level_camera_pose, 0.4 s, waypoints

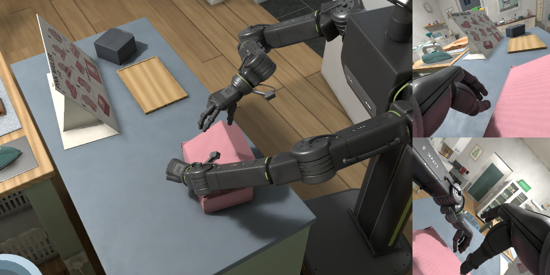R -18 994 931, -33 91 -23, -75 -41 -52, 81, tips 12 -11 103, 20 89 104, 5 89 105, -8 34 55, -18 33 50. L -126 1160 902, 5 88 47, 89 17 -42, 8, tips 13 -29 104, 18 -50 105, 3 -49 106, -10 -50 102, -23 -52 92. Base. Camera 2089, -4 75 66, 100 5 0
R495749483467591477425459448081t500500500i500500500m500500500r500500500l500500500 L468790475505588547589517458008t500500500i500500500m500500500r500500500l500500500 B500500500

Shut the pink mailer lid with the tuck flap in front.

R508769487475595481425469442081t500499500 L472790475501588547593517467008m501499499l500499500
